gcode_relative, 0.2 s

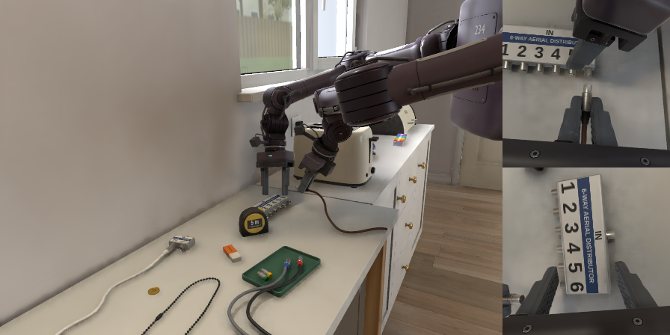R 564 -193 46, 0 34 -94, 86 -47 -17, 63. L 476 -163 72, 41 -23 -88, -49 -87 0, 10. Base. Camera 457 796 422, 17 -94 -29, -99 -16 -5

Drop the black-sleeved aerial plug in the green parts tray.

T1 G91 G1 X1.2 Y-0.3 Z8.3
T2 G91 G1 X0.7 Y20.9 Z37.2 A0.4 B0.1 C-6.4 S0.0
